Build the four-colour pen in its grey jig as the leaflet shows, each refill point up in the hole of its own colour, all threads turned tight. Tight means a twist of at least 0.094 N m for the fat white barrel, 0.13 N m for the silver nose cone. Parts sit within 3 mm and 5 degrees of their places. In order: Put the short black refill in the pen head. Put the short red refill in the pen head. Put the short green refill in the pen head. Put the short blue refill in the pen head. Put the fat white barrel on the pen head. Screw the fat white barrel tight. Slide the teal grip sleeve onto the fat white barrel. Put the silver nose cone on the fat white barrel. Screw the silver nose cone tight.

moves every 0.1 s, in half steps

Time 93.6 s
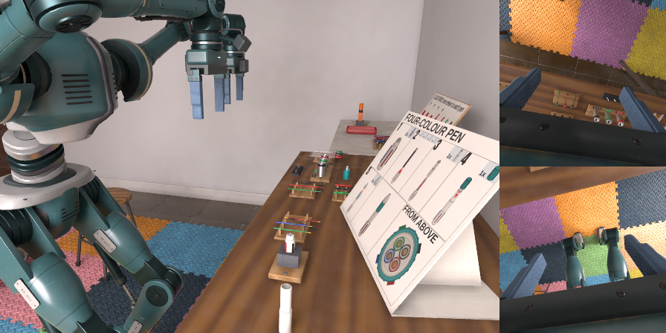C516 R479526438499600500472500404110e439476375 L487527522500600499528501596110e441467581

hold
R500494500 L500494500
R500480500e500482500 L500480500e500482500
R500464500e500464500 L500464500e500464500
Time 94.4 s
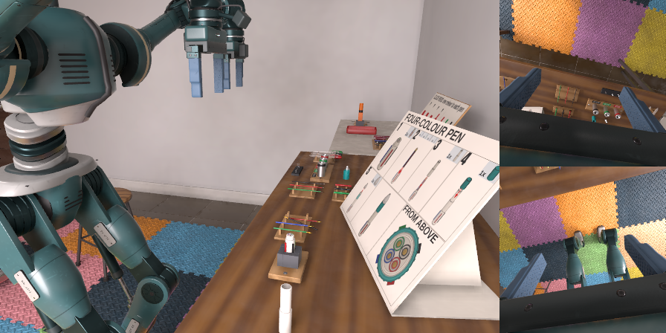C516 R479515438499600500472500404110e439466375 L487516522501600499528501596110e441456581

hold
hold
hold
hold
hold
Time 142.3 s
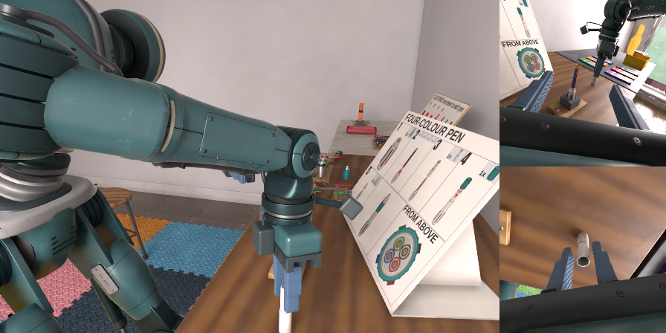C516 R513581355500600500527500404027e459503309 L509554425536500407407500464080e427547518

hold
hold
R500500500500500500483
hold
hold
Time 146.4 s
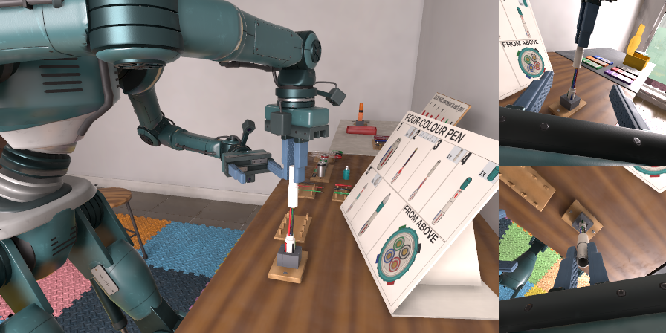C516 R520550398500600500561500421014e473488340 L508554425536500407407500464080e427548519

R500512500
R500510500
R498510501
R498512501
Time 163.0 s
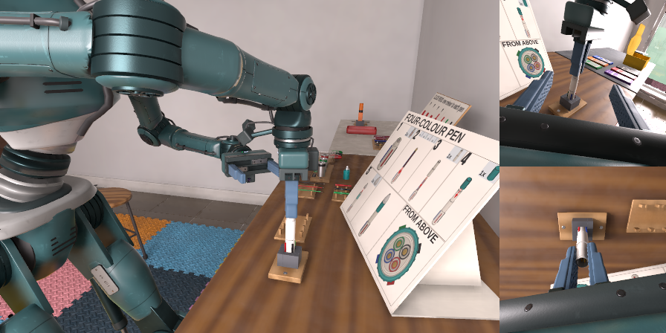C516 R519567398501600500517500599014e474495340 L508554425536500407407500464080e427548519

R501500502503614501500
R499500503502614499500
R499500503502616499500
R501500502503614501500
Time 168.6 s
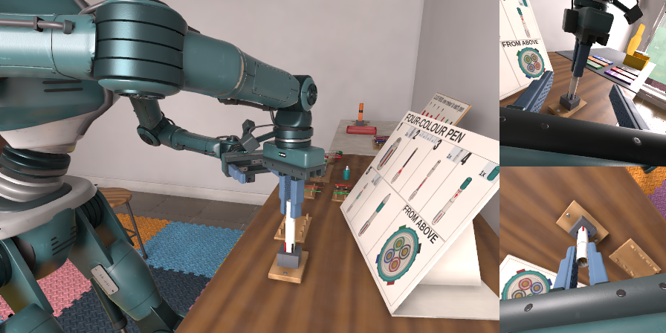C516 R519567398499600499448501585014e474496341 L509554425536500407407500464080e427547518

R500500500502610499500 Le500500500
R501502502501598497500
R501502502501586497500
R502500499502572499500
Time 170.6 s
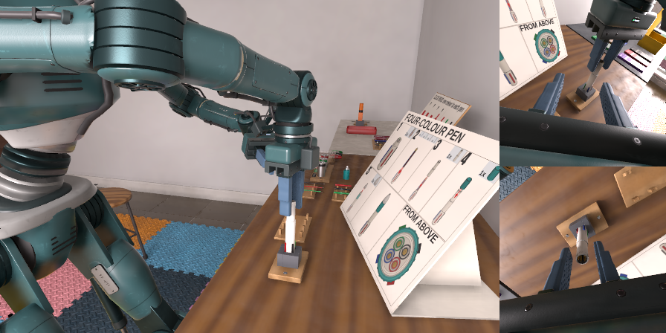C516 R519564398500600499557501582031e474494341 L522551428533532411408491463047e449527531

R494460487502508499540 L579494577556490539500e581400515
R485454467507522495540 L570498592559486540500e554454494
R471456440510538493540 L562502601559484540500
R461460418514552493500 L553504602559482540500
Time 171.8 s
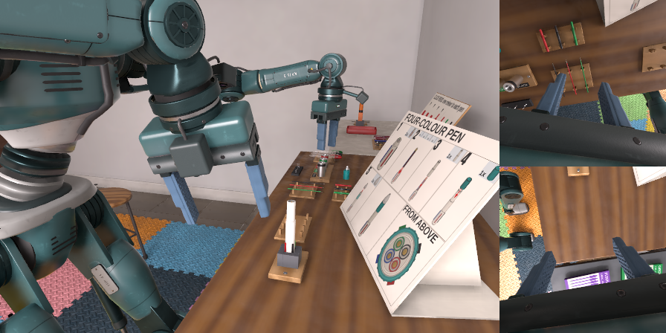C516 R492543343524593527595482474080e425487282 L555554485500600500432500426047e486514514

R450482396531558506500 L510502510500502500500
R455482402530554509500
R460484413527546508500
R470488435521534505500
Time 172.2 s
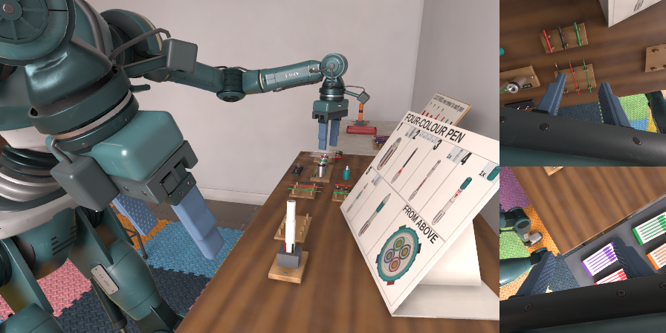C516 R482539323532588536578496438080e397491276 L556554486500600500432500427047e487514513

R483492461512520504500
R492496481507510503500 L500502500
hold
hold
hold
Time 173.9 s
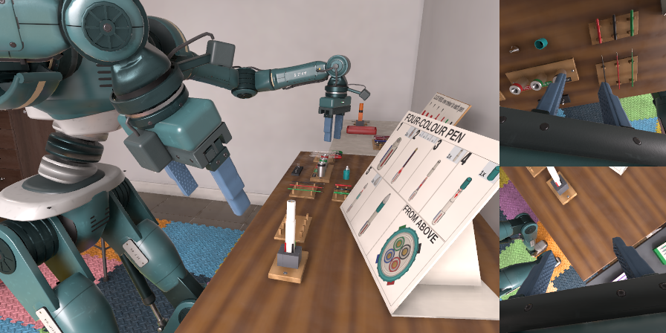C516 R490538349534586537574500432080e399492305 L566554515500600500431500427047e496514541

B500533500
B500531500
B501528500
B501524499
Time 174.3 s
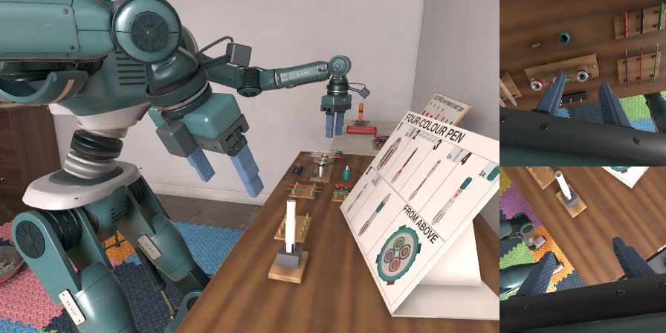C516 R494538361534586537574500432080e404492318 L570554527500600500431500427047e500514554

B500519499
B500514500
B500509500
hold
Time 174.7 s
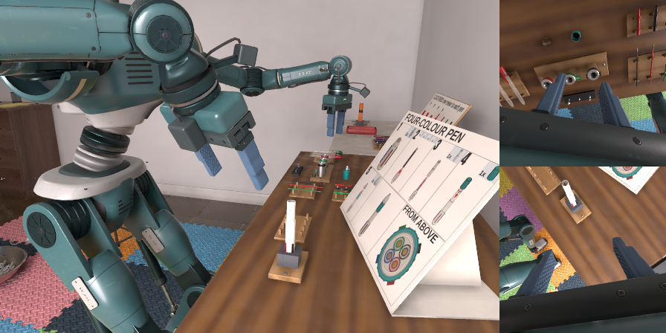C516 R496538367534586537574500432080e406491324 L572554532500600500431500427047e503514560

hold
hold
hold
hold
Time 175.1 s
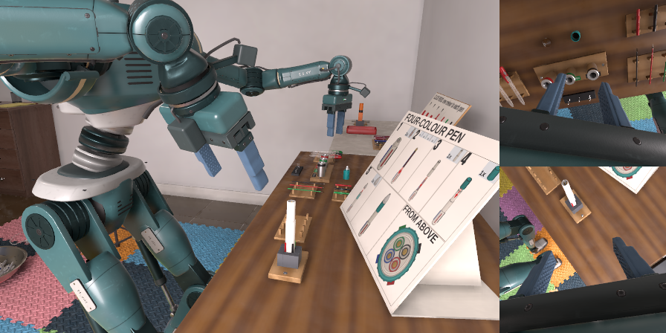C516 R496538366534586537574500432080e405491324 L572554532500600500431500427047e503514560

hold
hold
L511506498500498500500
L522516497500494500500
L533536495500490500500
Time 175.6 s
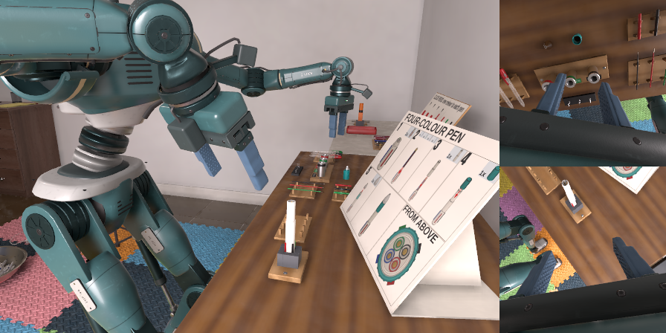C516 R496538366534586537574500432080e405492324 L574556532500600500433500426047e504514558

L539558493500488500500
L536576492502486499500
L525582495502486499500
L513574498500488500500
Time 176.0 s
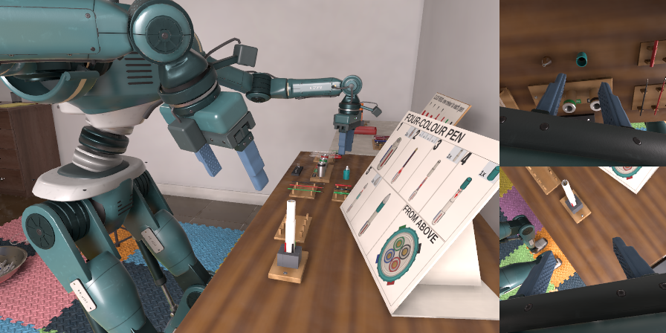C516 R496538366534586537574500432080e405492324 L581571530499600500441500419047e509519550

L507558500501492497500
L506538501501496497500
L503520501500498500500
L500508500
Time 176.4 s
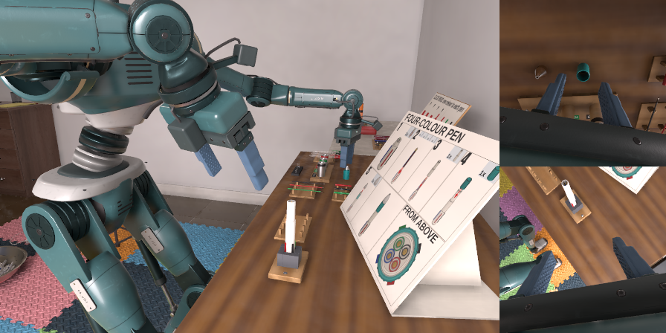C516 R496538366534586537574500432080e405491324 L583581530500600500444500417047e509522547

hold
hold
hold
L502506499500500500485
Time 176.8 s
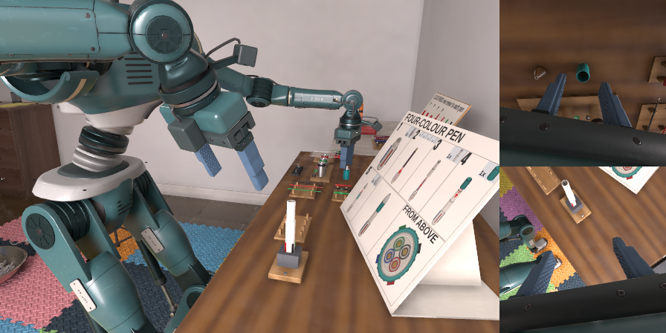C516 R496538366534586537574500432080e405492324 L583581530500600500444500417046e509522547

L503514498
L505524497
L505528497
L503526498
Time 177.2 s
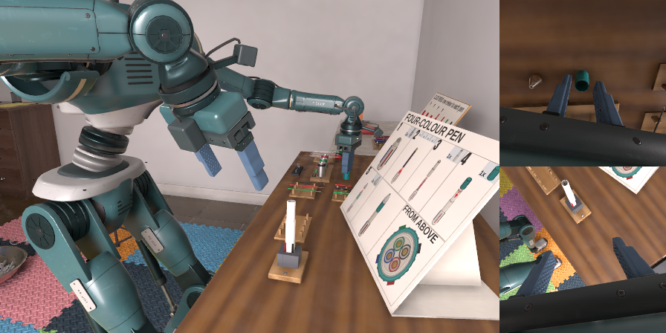C516 R496538366534586537574500432080e405492324 L584586529500600500444500417032e510523544

L501520502
L500512500
hold
hold
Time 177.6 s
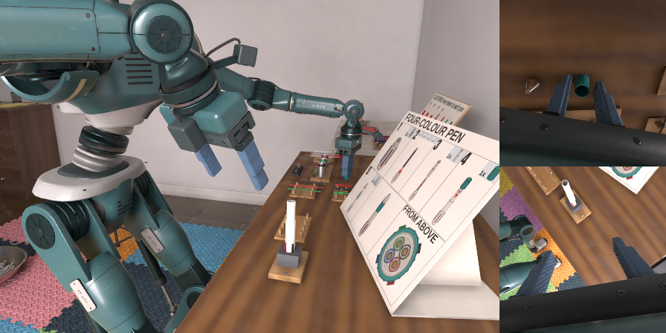C516 R496538366534586537574500432080e405491324 L584589529500600500444500417032e510524543

L500500500500500500485
hold
hold
L500500500
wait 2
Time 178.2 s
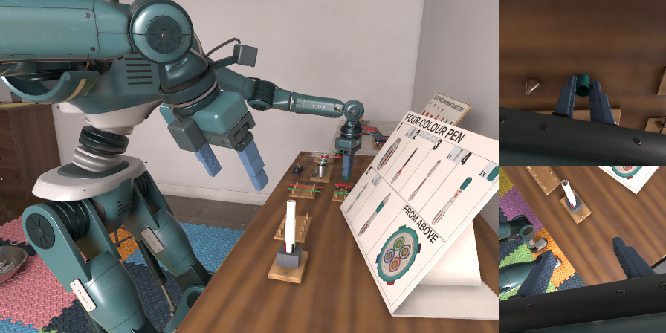C516 R496538366534586537574500432080e405492324 L584589529500600500444500417019e510524543

L500488500
L500474500
L499454498
L497438492
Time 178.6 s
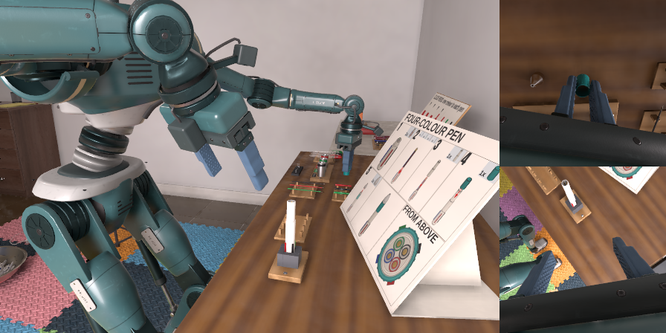C516 R496538366534586537574500432080e405492324 L584583529500600500444500417019e510522545

L491426477500498500500
L482424456500496500500
L471432433500496500500
L463444414500494500500
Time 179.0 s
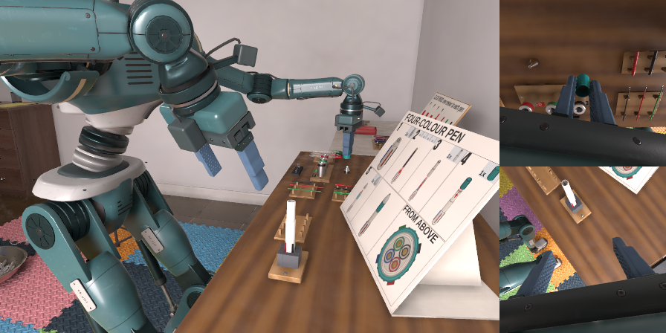C516 R496538366534586537574500432080e405492324 L579567520501600500446500416019e509519549

L456454404e506510484
L456462400501496502500e509512474
L455470395500494500500e516494477
L455474395500494500500e521476478
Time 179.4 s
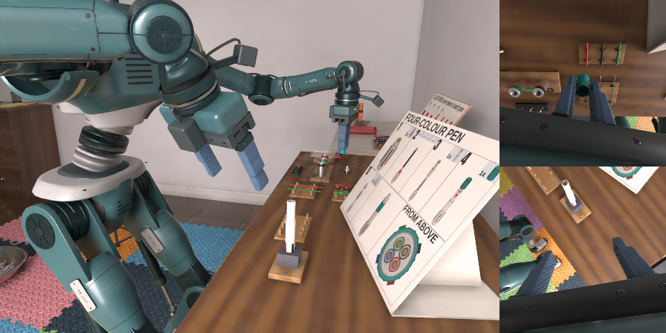C516 R496538366534586537574500432080e405492324 L569557498501600500450501414019e511519545

L453478396498494501500e525470473
L453480396498494501500e527470465
L454482393e527476455
L454484393500496500500e528478445
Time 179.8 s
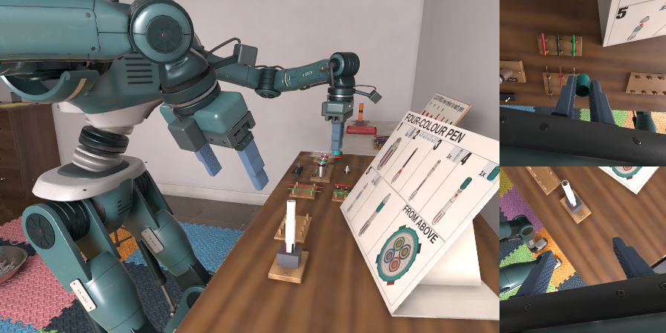C516 R496538366534586537574500432080e405491324 L558553475501600500453500412019e517513537

L454486393500494500500e525474441
L454486393500494500500e523478434
L452488395500494500500e519488424
L451490393e515484422
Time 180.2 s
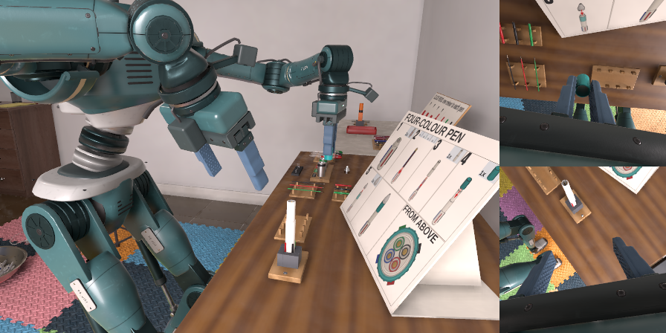C516 R496538366534586537574500432080e405491324 L547550452500600501457501410019e522509522

L454492393499496498500e511478417
L454494393499494498500e504488410
L454496393500494500500
L454498393500494500500
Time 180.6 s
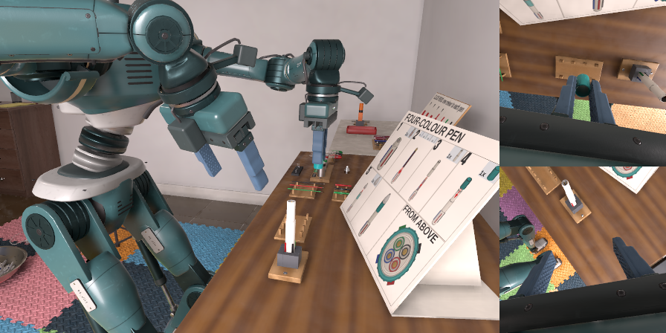C516 R496538366534586537574500432080e405492324 L535548428500600501460501408019e523506501

L452500395
L453502399499498498500
L460506409499498498500
L467510423
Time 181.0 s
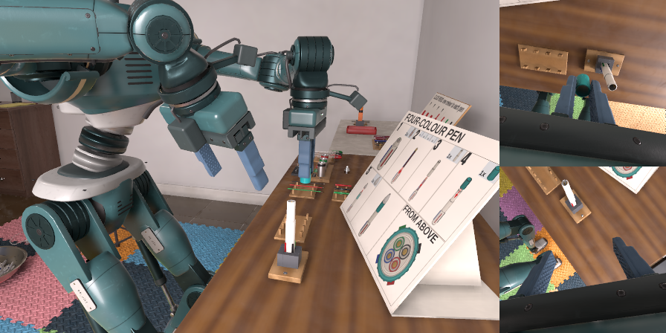C516 R496538366534586537574500432080e405492324 L525549406500600501463501407019e517505480

L475512442
L484512462
L491512480497500499500
L496508491
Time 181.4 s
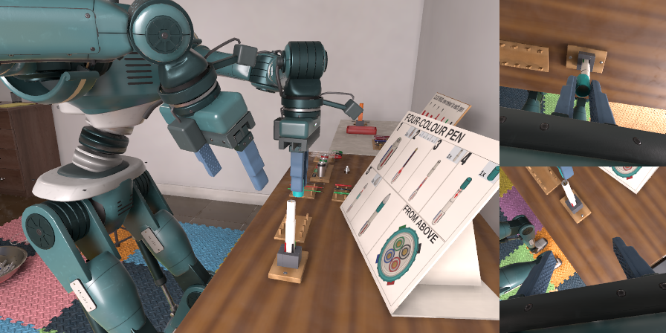C516 R496538366534586537574500432080e405492324 L521551397500600501463501407019e513505472

L498504497
hold
hold
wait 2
L496502501
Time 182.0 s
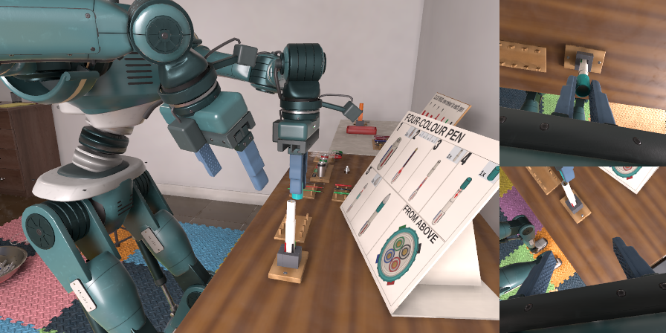C516 R496538366534586537574500432080e405492324 L520552396500600500463500407019e513505471

L493502500
L491502501
L489504502
L491506501
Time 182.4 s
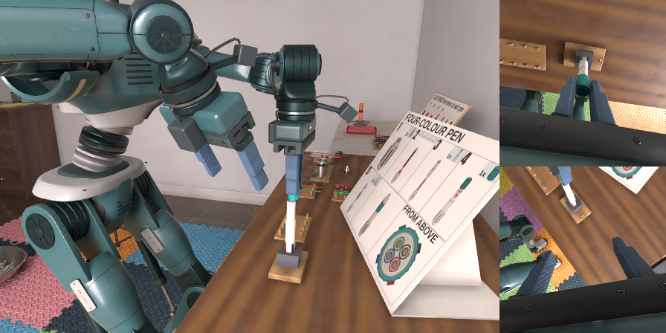C516 R496538366534586537574500432080e405492324 L518553397500600500463500407019e513506472

L496508501
L497510499
L498510501
L500510500
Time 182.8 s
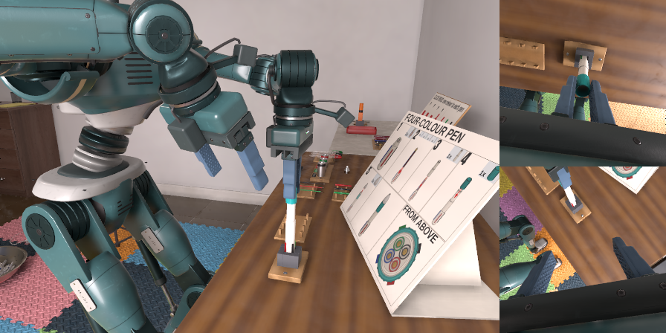C516 R496538366534586537574500432080e405492324 L517555397500600500463500407019e513507472

L500510500
L500512500
L500512500
L500512500
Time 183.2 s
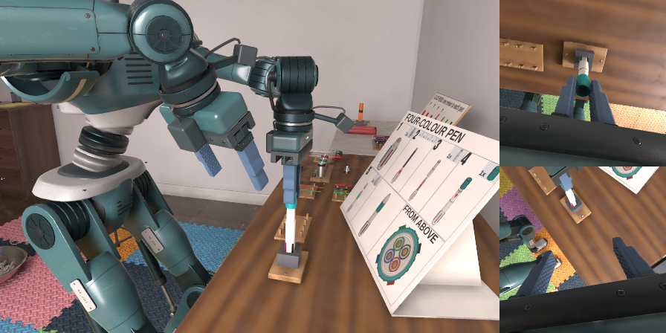C516 R496538366534586537574500432080e405492324 L518557397500600500463500407019e513508472

L500512500
L500510500
L500510500
L500510500
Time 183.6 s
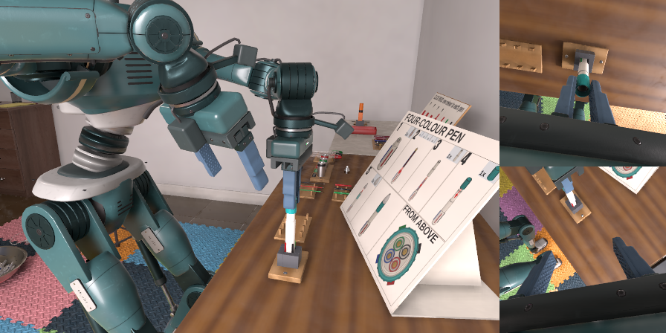C516 R496538366534586537574500432080e405492324 L518560397500600500463500407019e512509472

L500512500
L500512500
L500512500
L500510500
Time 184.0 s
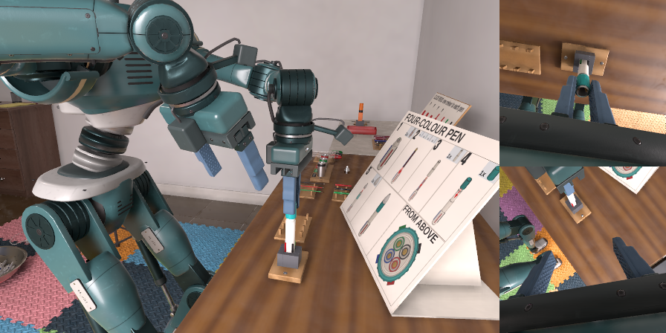C516 R496538366534586537574500432080e405492324 L518562397500600500463500407019e512510472

L500508500
L500506500
L500504500
hold
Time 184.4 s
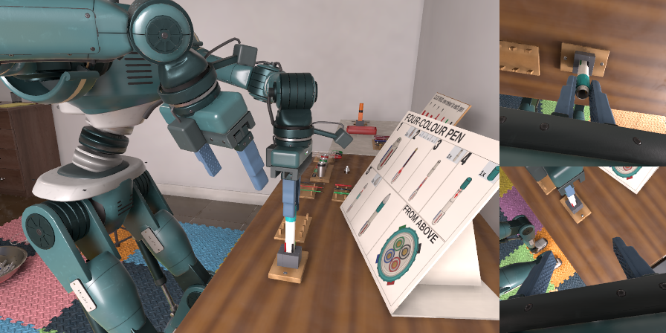C516 R496538366534586537574500432080e405492324 L517563397500600500463500407019e512511472

L500500500
hold
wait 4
L500500500500500500516
hold
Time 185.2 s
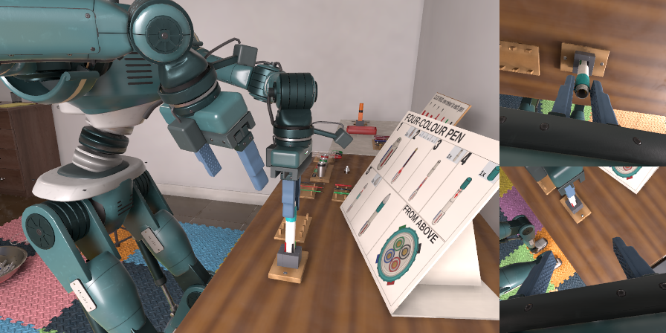C516 R496538366534586537574500432080e405492324 L517563397500600500463500407028e512511472

hold
hold
hold
L500492500
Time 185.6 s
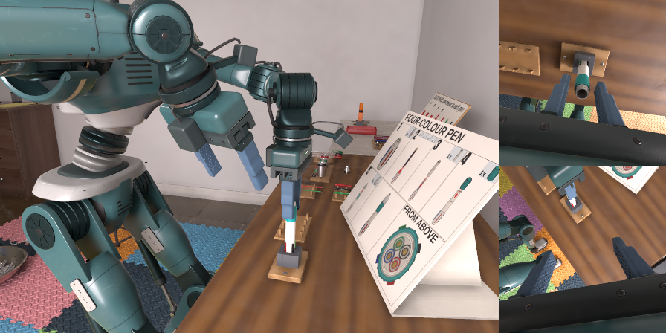C516 R496538366534586537574500432080e405492324 L517563397500600500463500407035e512511472

L500482500500500500511
L505472511502498499500
L512466528502496499500
L524472556501494497500
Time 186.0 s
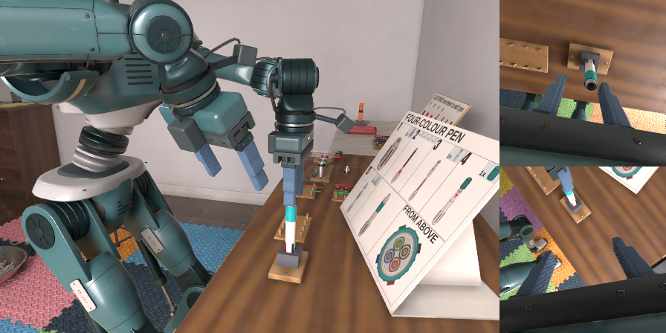C516 R496538366534586537574500432080e405492324 L519557401501600500465501406046e514508475

L537484586501490497500
L544492603501486497500
L544496610501486497500
L544498610502486496500
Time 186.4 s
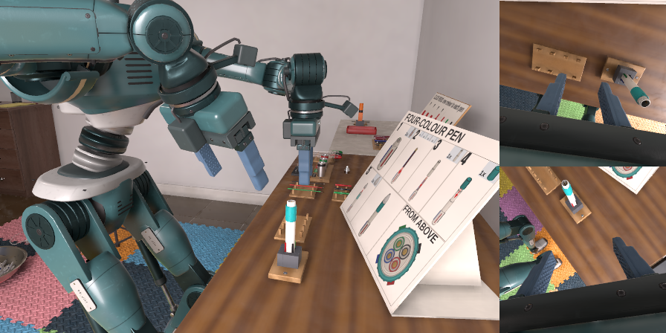C516 R496538366534586537574500432080e405492324 L530555424504600500474502403046e521508496

L546498614502486496500
L545496612502486496500
L545498612502486496500
L545498612501488497500
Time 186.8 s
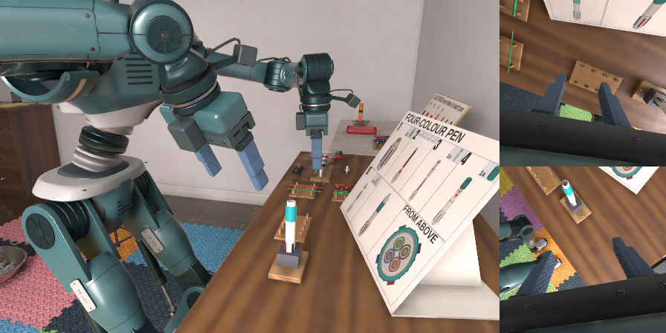C516 R496538366534586537574500432080e405492324 L540555449508600502485503401046e523508519

L546500614501488497500
L545500612502486496500
L544502610501486494500
L544504610499486496500
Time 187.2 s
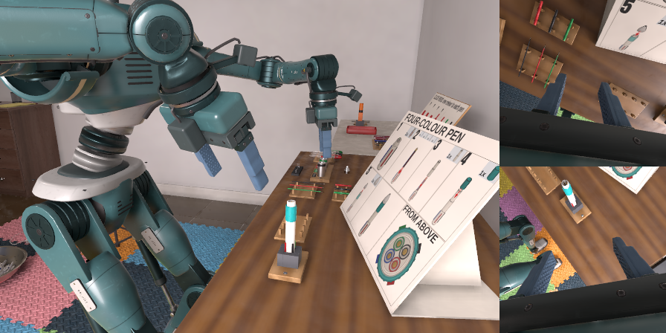C516 R496538366534586537574500432080e405492324 L551555474511599503495503400046e517506540

L545506612501486497500
L545506612499486496500
L545508612501486494500
L545512612501486494500
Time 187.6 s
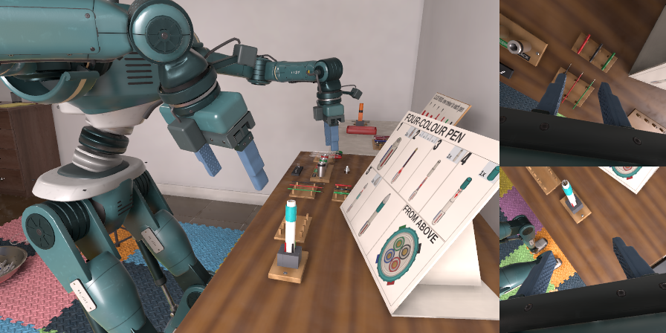C516 R496538366534586537574500432080e405492324 L562557498514599504506503400046e509505555

L547516611499486496500
L547520611499486496500
L546524609500486493500
L546530607500488493500
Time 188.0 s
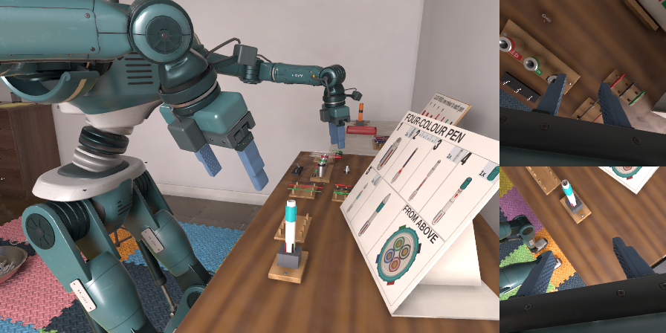C516 R496538366534586537574500432080e405492324 L573562522518598505517502401046e502504564

L547538604499488496500
L547548597499490496500
L543560584499492496500
L536562563
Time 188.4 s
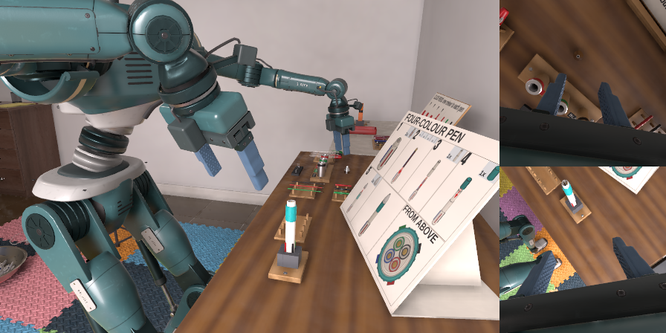C516 R496538366534586537574500432080e405492324 L583573543519598505524500403046e501507564

L527558540
L517544518502500499500
L509528506
L503512501
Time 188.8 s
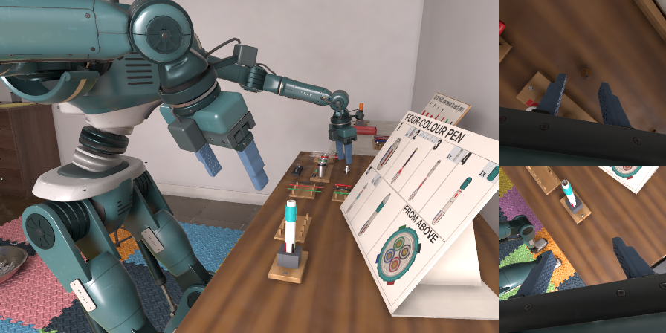C516 R496538366534586537574500432080e405492324 L587582547520598505525500403046e504511560

hold
hold
hold
L503508498500500500485
L508518497
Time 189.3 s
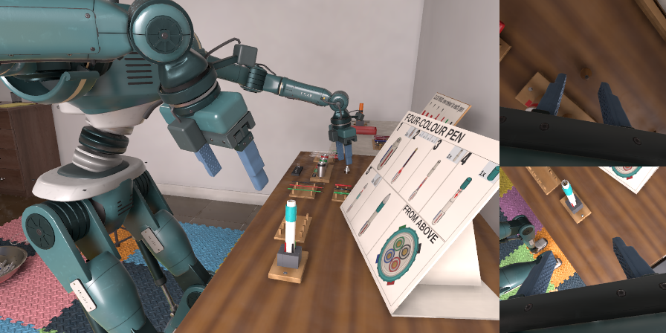C516 R496538366534586537574500432080e405492324 L587582547520598506525501403046e504512560

L511528495
L512532497
L509530499
L506524501
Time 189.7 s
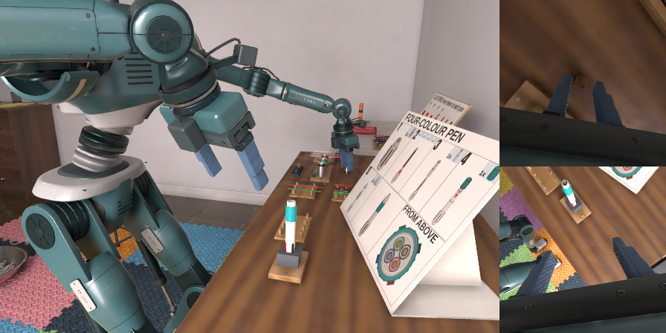C516 R496538366534586537574500432080e405492324 L589589546520598505525500403031e507515555

L503514501
L502506499
hold
hold
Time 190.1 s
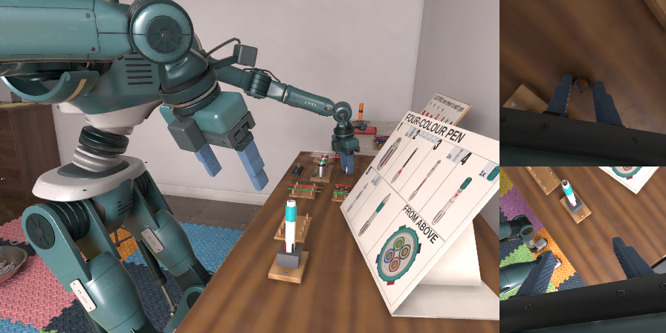C516 R496538366534586537574500432080e405492324 L590591546520598505524500403031e507516554

L500500500500500500483
hold
hold
hold
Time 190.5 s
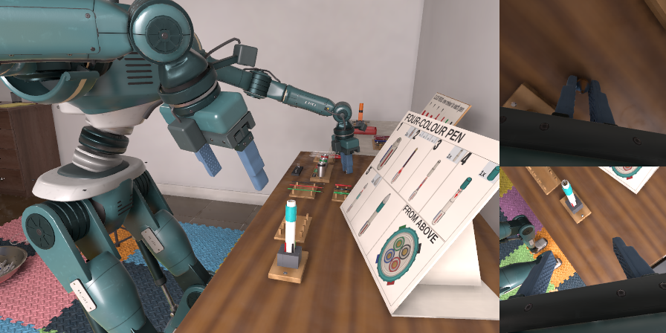C516 R496538366534586537574500432080e405492324 L590591546520598505524500403018e507516554

hold
hold
L500488500
L500472500
L499452498500502500500
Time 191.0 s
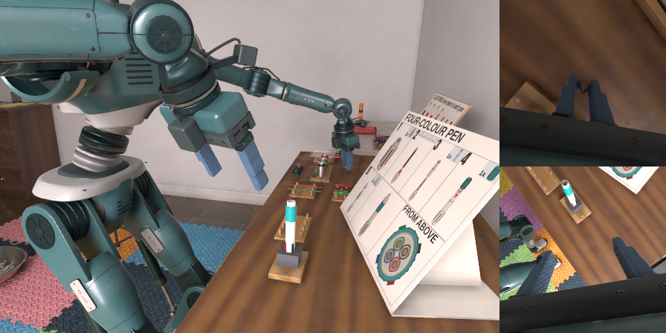C516 R496538366534586537574500432080e405492324 L590587546520598505524500403018e507514555

L497438492500504500500
L489428474499510503500
L479426451499518503500
L469434427499524503500
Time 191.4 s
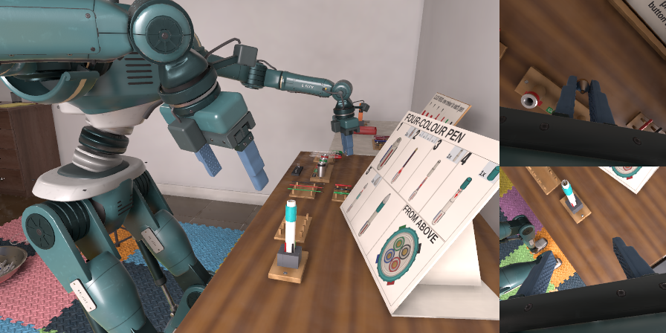C516 R496538366534586537574500432080e405492324 L586571538520598504514501401018e504508560

L460446409498526504500e496476512
L454456398499526506500
L453464392499528506500
L453472392499528503500
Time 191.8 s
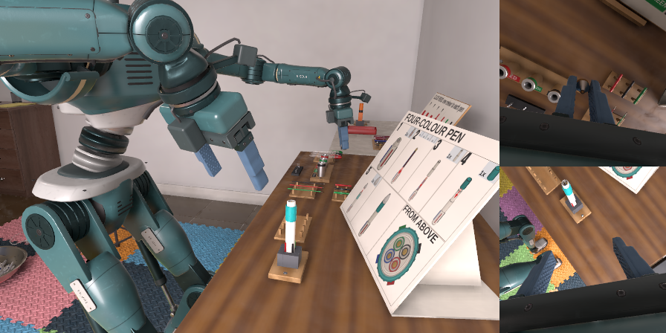C516 R496538366534586537574500432080e405492324 L575561516518598500493501400018e504505562

L453476392499528503500
L450478389498528504500
L450480389498528504500
L452482390498528501500
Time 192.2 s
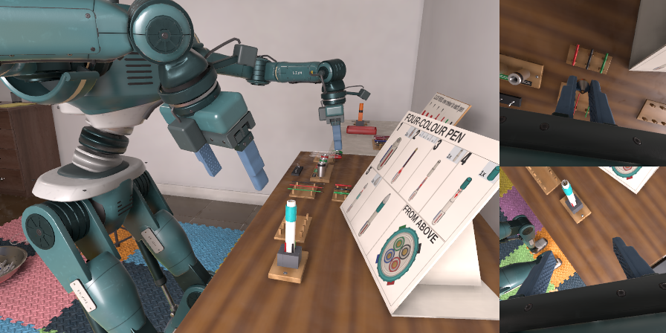C516 R496538366534586537574500432080e405492324 L564556492516599496472501404018e509505556

L453484392498528501500
L453486392498528501500
L452488390498528501500e533498441
L452488390498528501500
